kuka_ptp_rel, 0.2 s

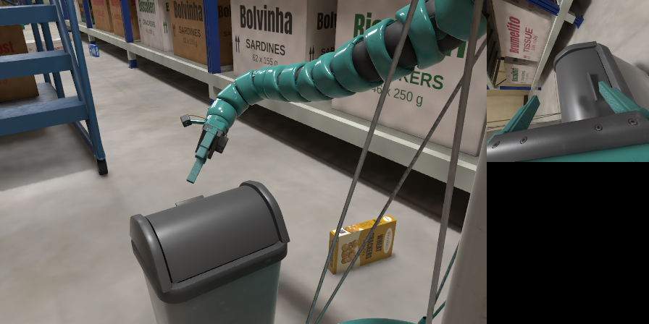R joints -24 20 11 5 67 -38 -53, 574 143 533, -55 72 -44, 61 -1 -79, 110. Torso joints 380. Camera -258 495 955, 78 -46 -42, -52 -85 -4

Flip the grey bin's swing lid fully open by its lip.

PTP_REL {A1 -0.92, A2 -0.10, A3 0.69, A4 0.23, A5 1.03, A6 -0.20, A7 0.69}
SET_torso({t1 -13.4})
